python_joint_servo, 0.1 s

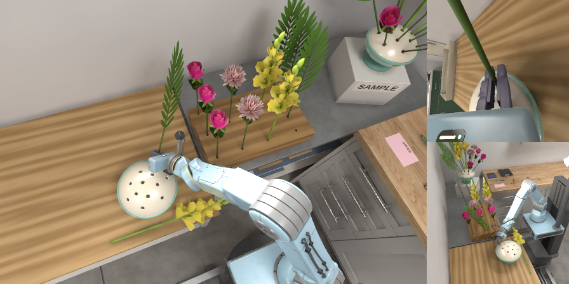R joints -31 33 -2 112 0 -33 -123, 607 332 951, 74 50 -45, 17 -78 -60, 5. Torso joints 451. Base. Camera 269 315 1793, 34 -20 -92, -36 -93 7
arm.servo_j([-0.549, 0.575, -0.030, 1.963, -0.003, -0.583, -2.145])
arm.gripper.move(0.005)
torso.move(0.451)
base.move(0.000, 0.000, 0.000)

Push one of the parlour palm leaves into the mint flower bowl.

arm.servo_j([-0.528, 0.585, -0.002, 1.967, -0.017, -0.587, -2.111])
arm.gripper.move(0.007)
